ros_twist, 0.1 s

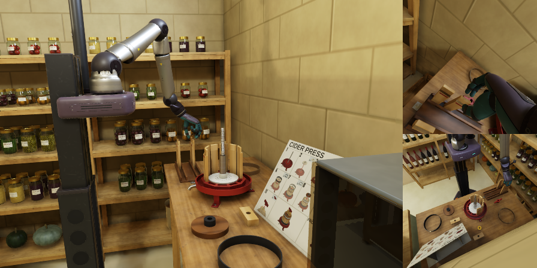R 443 322 187, 0 0 -100, 100 0 0, 25, tips 15 27 125, 24 67 126, 6 67 125, -10 40 66, -21 39 59. Base. Camera 199 -1204 515, 19 96 -20, 98 -20 -3

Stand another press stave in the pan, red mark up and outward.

twist: {linear: {x: -0.001, y: -0.003, z: -0.080}, angular: {x: 0.00, y: 0.00, z: 0.00}}
gripper: {position: 0.025}
thumb: {thumb_x: 0.000, thumb_y: 0.000, thumb_z: 0.000}
index: {index_x: 0.000, index_y: 0.000, index_z: 0.000}
middle: {middle_x: 0.000, middle_y: 0.000, middle_z: 0.000}
ring: {ring_x: 0.000, ring_y: 0.000, ring_z: 0.000}
little: {little_x: 0.000, little_y: 0.000, little_z: 0.000}
cmd_vel: {linear: {x: 0.000, y: 0.000}, angular: {z: 0.00}}
